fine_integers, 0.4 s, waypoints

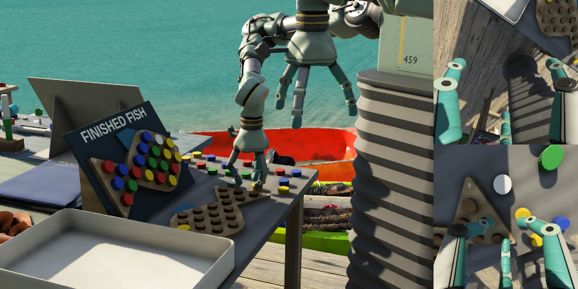R 269 -403 41, 1 -1 -100, -86 51 -1, 45, tips 0 -30 146, 26 15 147, -26 15 146. L 452 -7 340, 0 0 -100, 0 -100 0, 142, tips 0 82 147, 71 -41 147, -71 -41 147. Base. Camera 1198 739 601, -56 -78 -30, -81 58 -1
26913,-40328,4111,-15506,27306,-138,4470,0,-3035,14622,2627,1505,14666,-2638,1518,14636,45206,-721,34027,-31400,-4,32,14210,0,8201,14657,7109,-4104,14653,-7109,-4105,14652,0,0,0

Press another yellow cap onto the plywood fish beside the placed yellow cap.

23359,-41704,3550,-15520,27321,-93,4504,0,-2982,14627,2657,1452,14619,-2590,1469,14663,45315,-660,33975,-31407,-7,15,14210,0,8202,14656,7110,-4105,14652,-7110,-4105,14652,57,21,-6
